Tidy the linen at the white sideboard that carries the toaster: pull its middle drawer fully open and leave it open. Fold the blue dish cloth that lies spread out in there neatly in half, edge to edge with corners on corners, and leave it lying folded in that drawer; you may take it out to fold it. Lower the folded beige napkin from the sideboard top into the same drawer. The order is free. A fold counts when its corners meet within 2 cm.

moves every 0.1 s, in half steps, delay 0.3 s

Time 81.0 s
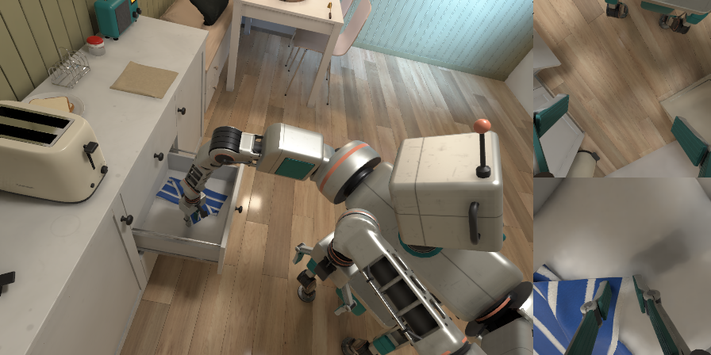C549 R466803436498600502438501421036e495661414 L562686324500600500562500422144e607623253

R512508514501500502465
R511508513
R511504513
R510504511
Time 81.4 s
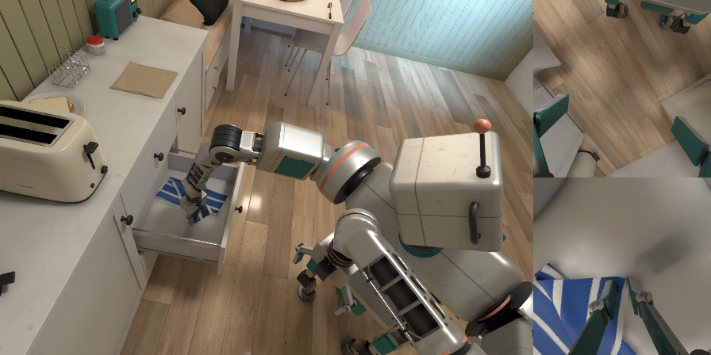C549 R467804437498600502438500421008e495661416 L562686324500600500562500422144e607624253

hold
R502502504
R502496504499500498500
R508474512498500496500
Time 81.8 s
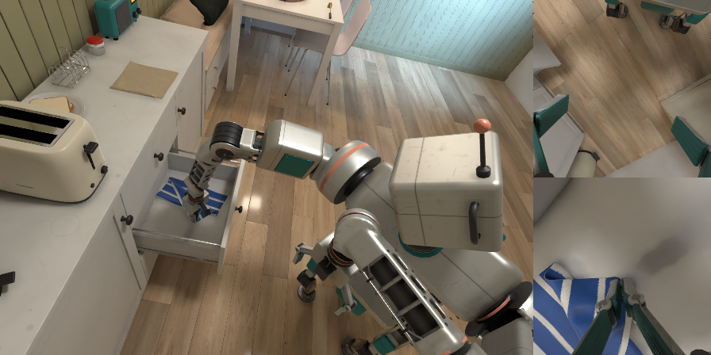C549 R468804439497600502438500422004e496660419 L562686324500600500562500422144e607623253

R515446522496500495500
R526426534494500492500
R535422545489500487500
R546432562488500484500
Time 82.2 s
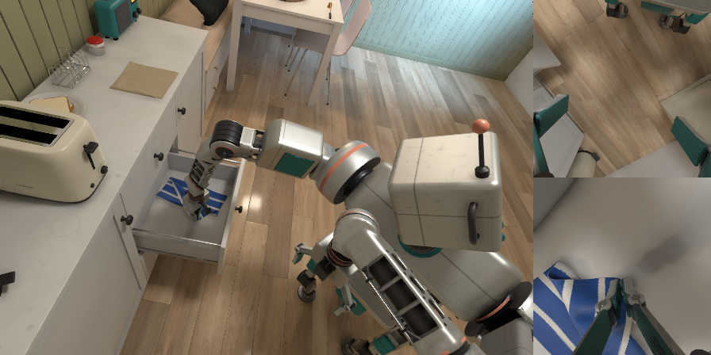C549 R469802440498600502438500421004e496659419 L562686324500600500562500422144e607624253

R554442574486500480500
R561462584484500477500
R566482588484500477500
R567508592483500475500
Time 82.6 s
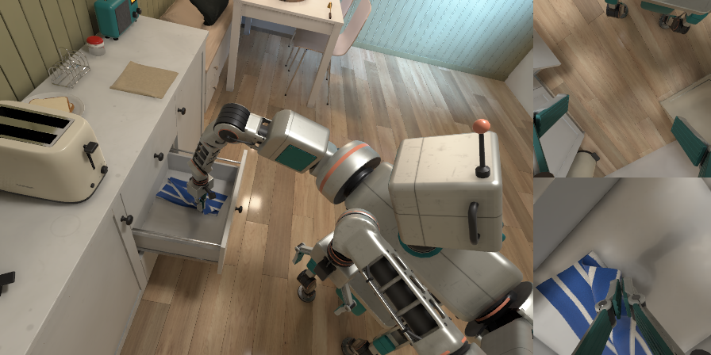C549 R475789448504600496438499422004e498649425 L562686324500600500562500422144e607623253

R566526590482500478500
R561540584483500479500
R554542574487500482500
R536530551492500488500
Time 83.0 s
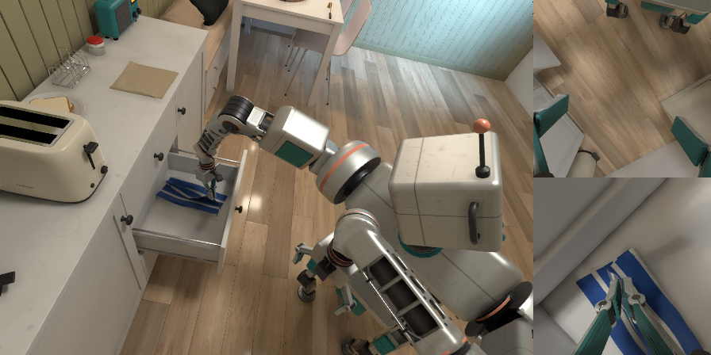C549 R485787462518597486438500422004e500649436 L562686324500600500562500422144e607623253

hold
hold
hold
hold
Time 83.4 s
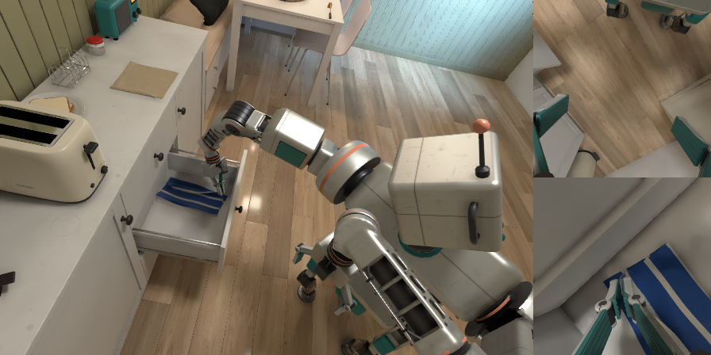C549 R494793474527594479438500422004e503661448 L562686324500600500562500422144e607623253

hold
R508502498
R516504497
R520504495
R520502495
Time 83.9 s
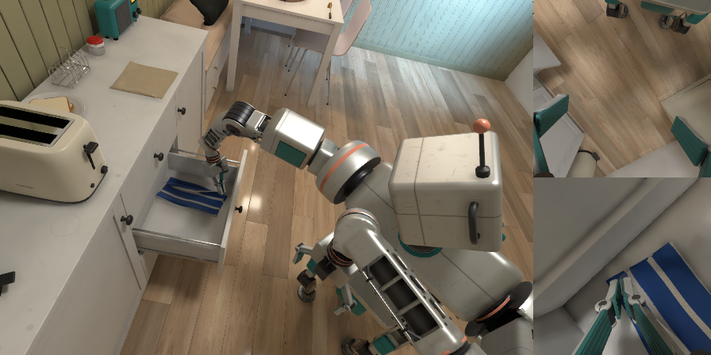C549 R494793474527594479438500422004e504662449 L562686324500600500562500422144e607623253

R513502496
hold
hold
hold
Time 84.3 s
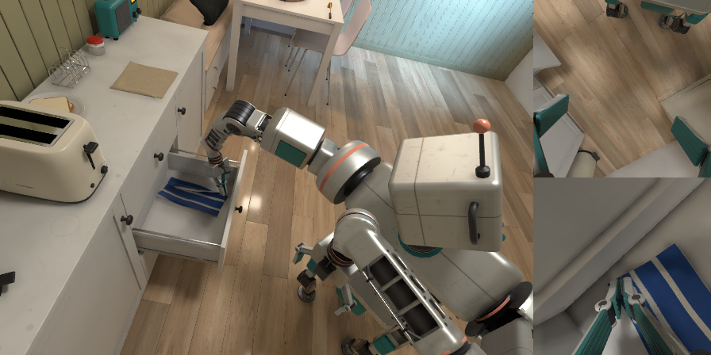C549 R497794474527594479438500421004e504661449 L562686324500600500562500422144e607623253

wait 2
R501502502
R503516505496496497500
R503532510496492495500
R503544514495490494500
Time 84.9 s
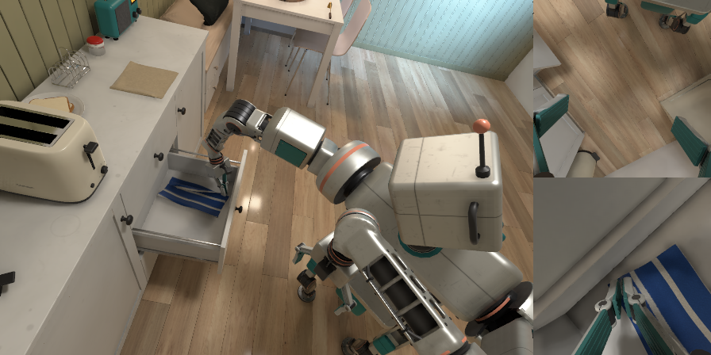C549 R498794473527594479438500422004e504661449 L562686324500600500562500422144e607623253

R501546515495488494517
R501534511
hold
hold
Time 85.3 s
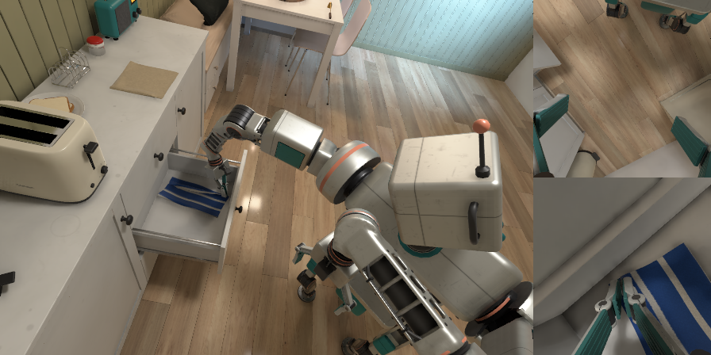C549 R498799475531592478441500419004e505667450 L562686324500600500562500422144e607623253

R498496501
R499478503
R499456503
R493444495499494498500
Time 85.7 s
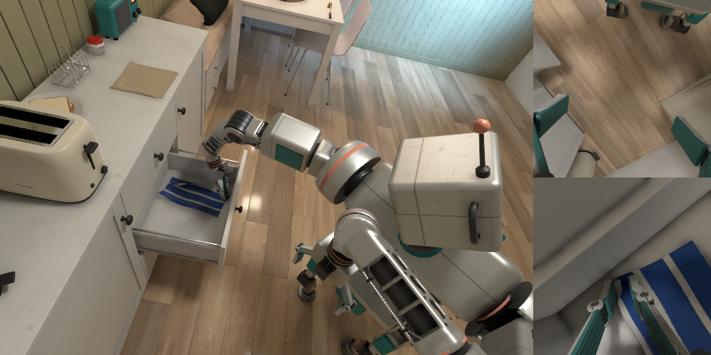C549 R498802476533592478444500417022e505673451 L562686324500600500562500422144e607623253

R487446486498486496500
R477456476497478495500
R472464471497474495500
R477476476497478495500
